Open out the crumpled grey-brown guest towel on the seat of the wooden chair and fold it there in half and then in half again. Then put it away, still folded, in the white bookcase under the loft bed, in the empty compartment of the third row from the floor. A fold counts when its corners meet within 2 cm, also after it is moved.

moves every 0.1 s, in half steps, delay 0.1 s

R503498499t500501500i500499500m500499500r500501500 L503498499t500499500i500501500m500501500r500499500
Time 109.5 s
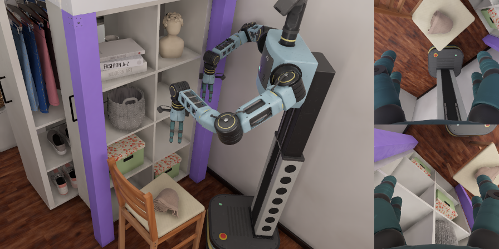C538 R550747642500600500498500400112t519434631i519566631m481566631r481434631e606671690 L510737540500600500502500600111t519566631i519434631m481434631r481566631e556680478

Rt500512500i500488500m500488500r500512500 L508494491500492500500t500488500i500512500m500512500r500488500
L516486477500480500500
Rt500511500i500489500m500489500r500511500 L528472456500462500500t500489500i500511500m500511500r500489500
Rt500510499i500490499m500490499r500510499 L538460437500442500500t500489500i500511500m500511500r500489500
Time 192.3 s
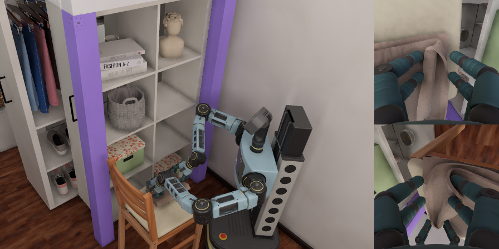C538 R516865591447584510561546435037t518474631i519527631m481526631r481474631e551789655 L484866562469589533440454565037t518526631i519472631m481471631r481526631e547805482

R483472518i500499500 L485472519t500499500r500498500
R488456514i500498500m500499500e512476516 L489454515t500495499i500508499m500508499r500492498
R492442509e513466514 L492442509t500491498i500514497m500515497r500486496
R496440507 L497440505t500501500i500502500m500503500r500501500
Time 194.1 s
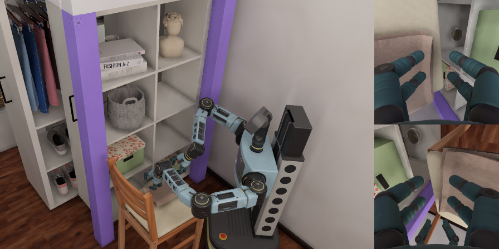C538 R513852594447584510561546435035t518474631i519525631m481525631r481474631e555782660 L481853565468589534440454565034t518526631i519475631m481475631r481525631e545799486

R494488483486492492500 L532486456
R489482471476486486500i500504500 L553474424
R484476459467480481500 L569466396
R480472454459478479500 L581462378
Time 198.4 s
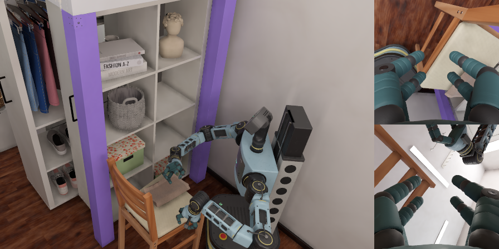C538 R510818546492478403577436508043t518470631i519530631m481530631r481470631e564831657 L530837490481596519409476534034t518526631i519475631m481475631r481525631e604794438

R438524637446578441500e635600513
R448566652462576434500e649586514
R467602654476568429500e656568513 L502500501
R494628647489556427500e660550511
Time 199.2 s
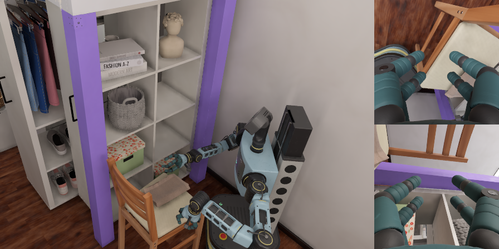C538 R504845590419493441514401492043t518470631i519530631m481530631r481470631e613852663 L530837490481596519409476534034t518526631i519475631m481475631r481525631e604795438

R605590551512494451500e621476510
R605570535511488460500e606470508
R598550522507484467500e588468507
R584534514505482475500e570468506
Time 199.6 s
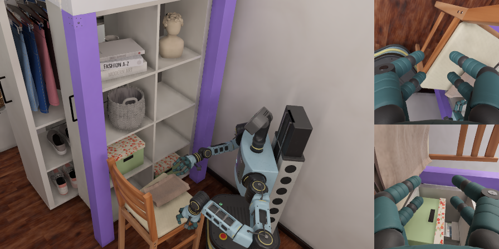C538 R519857597422515439492401487043t518470631i519530631m481530631r481470631e628849665 L530837490481596519409476534034t518526631i519475631m481475631r481525631e604795438

R569522507504484481500e552472506
R503494499499500502500
L502498501
R503498502
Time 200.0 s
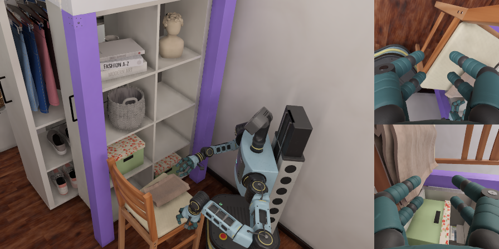C538 R522859597424518437489402486043t518470631i519530631m481530631r481470631e632848665 L530837490481596519409476534034t518526631i519475631m481475631r481525631e604795438

R503498502
hold
Re504504493
Re512516470
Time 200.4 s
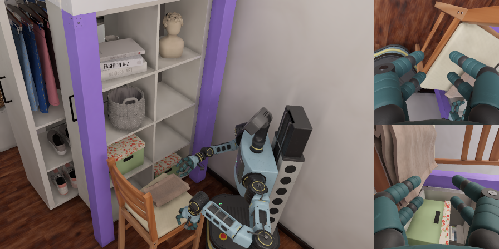C538 R522859597424518437489402486043t518470631i519530631m481530631r481470631e632848665 L530837490482596519409476534034t518526631i519475631m481475631r481525631e604795438

Re522532441
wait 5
R502498501
R496498495
R492498491
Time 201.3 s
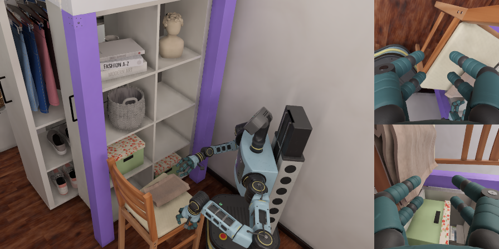C538 R522858597424518437489402486043t518470631i519530631m481530631r481470631e633848664 L530837490481596519409476534034t518526631i519475631m481475631r481525631e604795438

R486500488
R488500489 L500500500
hold
hold
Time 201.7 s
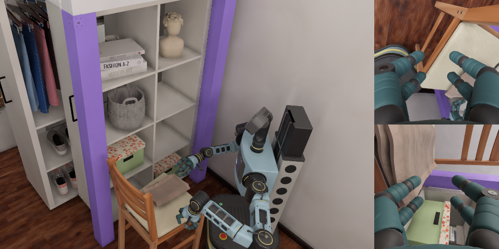C538 R520858596424517437489402486043t518470631i519530631m481530631r481470631e632850662 L530837490481596519409476534034t518526631i519475631m481475631r481525631e604795438

hold
hold
R500498500
R498496496501498498500e502514476
R494494490505496496500e504532445
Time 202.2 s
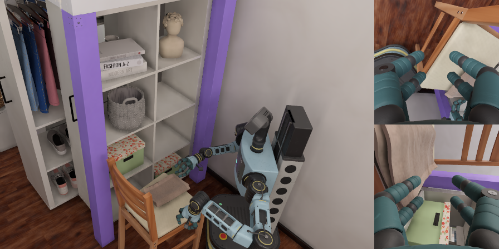C538 R520858595424517437489402486043t518470631i519530631m481530631r481470631e631851661 L530837490481596519409476534034t518526631i519475631m481475631r481525631e604795438

R491492483507494492500e503546407
R492492482506494490500e500552380
R495494481505492487500e497546369
R500496484503492486500e492536378
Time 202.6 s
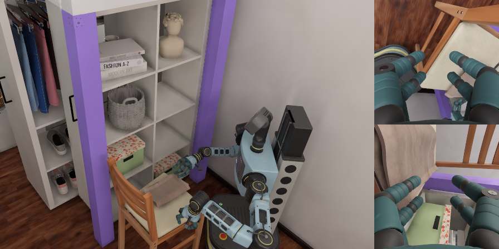C538 R518858593427522436486402483043t518470631i519530631m481530631r481470631e631857650 L530837490481596519409476534034t518526631i519475631m481475631r481525631e604795438

R502496488501494489500e491522407
Re495512444
hold
R502500501501498498500
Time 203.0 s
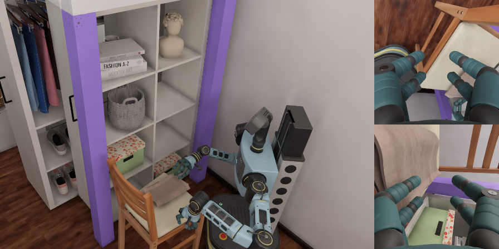C538 R518857590430527434481404481043t518470631i519530631m481530631r481470631e630862633 L530837490481596519409476534034t518526631i519475631m481475631r481525631e604795438

hold
hold
hold
R511502509
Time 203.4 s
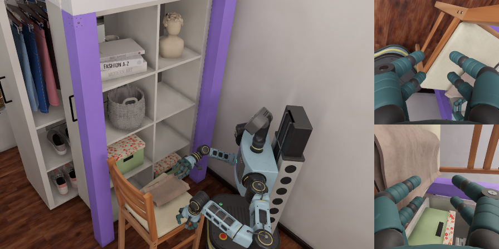C538 R518857590431528433480404480043t518470631i519530631m481530631r481470631e630862633 L530837490481596519409476534034t518526631i519475631m481475631r481525631e604795438

R522508515
R536518525
R544530532
R541546528
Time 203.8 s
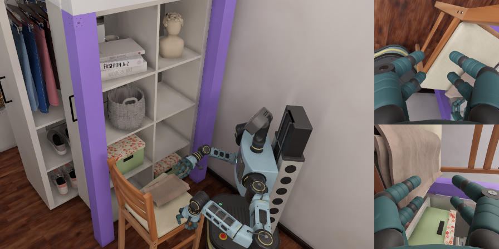C538 R522859593431528433480404480043t518470631i519530631m481530631r481470631e636860635 L530837490481596519409476534034t518526631i519475631m481475631r481525631e604795438

R532560521497500501500e545480503
R522568510
R513568505
R506558501500502500500
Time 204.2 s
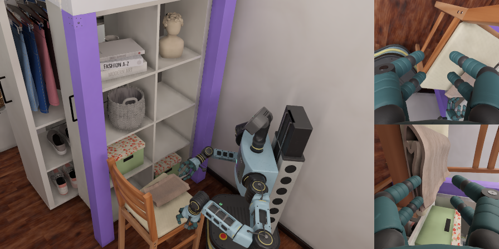C538 R527867596431527433480404481043t518470631i519530631m481530631r481470631e641858635 L530837490481596519409476534034t518526631i519475631m481475631r481525631e604795438

R503542499
R503526499
R502512501
hold
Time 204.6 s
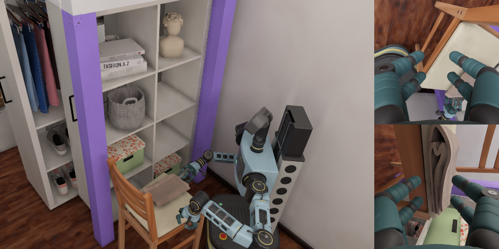C538 R527875596431527433480404482043t518470631i519530631m481530631r481470631e642857635 L530837490481596519409476534034t518526631i519475631m481475631r481525631e604794438

hold
hold
R496498495t500505500i500495500m500495500r500505500
R492498491
R485498482
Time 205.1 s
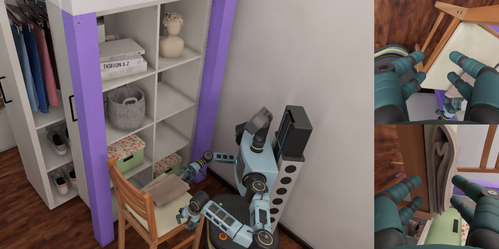C538 R527875596431527433480404481039t518472631i519528631m481528631r481472631e641857634 L530837490481596519409476534034t518526631i519475631m481475631r481525631e604794438

R481498477t500505499i500492498m500492499r500508499
R481498477t500501500i500499500m500499500r500501500
R483498481
R491498488
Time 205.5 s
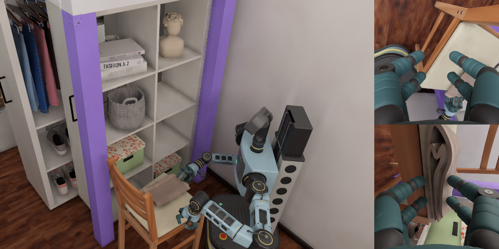C538 R524875593431527433480404481029t518477631i519522630m481523630r481477630e639859633 L530837490481596519409476534034t518526631i519475631m481475631r481525631e604794438

hold
hold
hold
R498498499t500505500i500495500m500496500r500504500
hold
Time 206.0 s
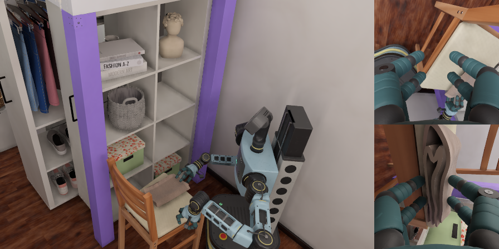C538 R523875591431527433480404481032t518476631i519524631m481525631r481476631e637859632 L530837490481596519409476534034t518526631i519475631m481475631r481525631e604794438

Ri500495500
Rt500505500i500495500m500496500r500504500
Rt500505500i500495500m500496500r500504500
Ri500495500m500496500r500504500
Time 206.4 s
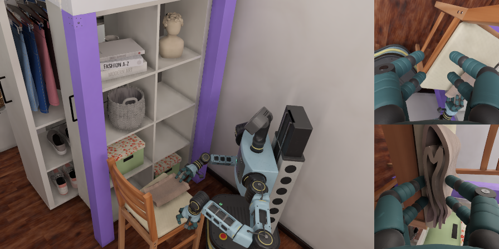C538 R523875591431527433480404481022t518481631i519520631m481521631r481479631e637859632 L530837490481596519409476534034t518526631i519475631m481475631r481525631e604794438

Rt500505500i500495500m500495500r500504500
Rt500505500i500494500m500495500r500505500
Rt500505500i500494500m500495500r500505500
Rt500505500i500493499m500494500r500506500
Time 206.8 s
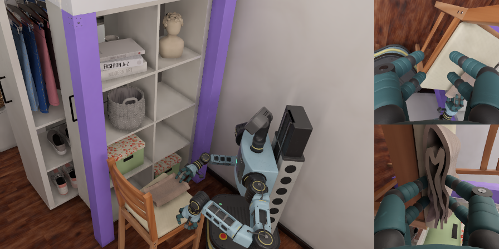C538 R523875591431527433480404481014t518487631i519517632m481519631r481481631e637859632 L530837490481596519409476534034t518526631i519475631m481475631r481525631e604794438

Rt500506500i500491499m500493500r500507500
R500500500i500493498m500492499r500508499
Ri500495498m500497498r500509498
Rt500506498i500488496m500490497r500510497
